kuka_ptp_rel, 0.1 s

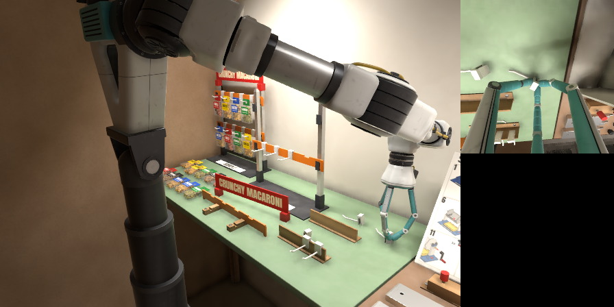R joints 56 41 -73 51 -108 81 -47, 545 -365 27, -20 -6 -98, -53 -84 16, 8, tips 0 -17 200, 6 4 200, -5 4 200. Torso joints 527. Base. Camera -286 -738 572, 58 75 -32, 78 -63 -6

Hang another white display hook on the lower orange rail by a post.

PTP_REL {A1 0.61, A2 0.93, A3 -0.02, A4 2.00, A5 0.19, A6 1.11, A7 0.46}
GRIP(0.0)
